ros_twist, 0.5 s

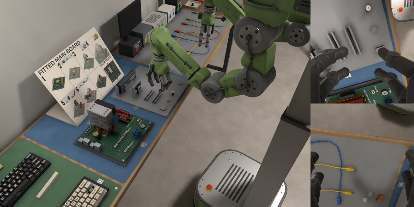R 479 -237 159, 0 0 -100, -34 94 0, 126, tips 18 -74 147, 18 74 147, -18 74 147, -18 -74 147. L 469 187 107, 1 1 -100, -98 18 0, 44, tips 18 31 147, 18 -29 146, -18 -29 146, -18 29 146. Base. Camera -148 957 930, 46 -56 -69, -78 -63 -2

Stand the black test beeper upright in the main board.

right_twist: {linear: {x: 0.000, y: 0.000, z: 0.000}, angular: {x: 0.00, y: 0.00, z: 0.00}}
right_gripper: {position: 0.126}
right_thumb: {thumb_x: 0.000, thumb_y: 0.000, thumb_z: 0.000}
right_index: {index_x: 0.000, index_y: 0.000, index_z: 0.000}
right_middle: {middle_x: 0.000, middle_y: 0.000, middle_z: 0.000}
right_ring: {ring_x: 0.000, ring_y: 0.000, ring_z: 0.000}
left_twist: {linear: {x: -0.041, y: -0.127, z: -0.070}, angular: {x: 0.01, y: 0.02, z: -0.19}}
left_gripper: {position: 0.012}
left_thumb: {thumb_x: 0.000, thumb_y: -0.011, thumb_z: 0.000}
left_index: {index_x: 0.000, index_y: 0.005, index_z: 0.002}
left_middle: {middle_x: 0.000, middle_y: 0.003, middle_z: 0.002}
left_ring: {ring_x: 0.000, ring_y: -0.003, ring_z: 0.002}
cmd_vel: {linear: {x: 0.000, y: 0.000}, angular: {z: 0.000}}
